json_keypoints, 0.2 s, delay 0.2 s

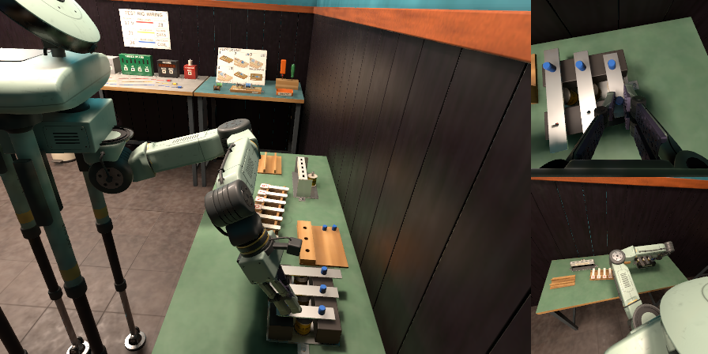R 652 -427 87, 47 -20 -86, -40 -92 0, 13. Base. Camera 511 -833 607, 16 86 -49, 99 -15 6
{"arm": {"points": [595.0, -402.4, 189.8, 658.5, -411.8, 87.1, 645.5, -442.0, 87.1]}, "base": [0.0, 0.0, 0.000]}

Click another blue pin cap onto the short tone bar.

{"arm": {"points": [595.6, -402.9, 192.2, 661.7, -404.7, 89.2, 642.6, -449.1, 89.0]}}
